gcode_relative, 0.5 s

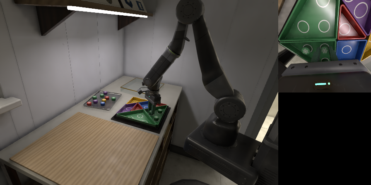R 444 61 35, 0 0 -100, 95 -32 0, 29. Base. Camera -76 727 548, 63 -66 -42, -71 -71 6

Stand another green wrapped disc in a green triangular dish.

G91 G1 X0.0 Y0.0 Z0.0 A0.0 B0.0 C0.0 S41.9
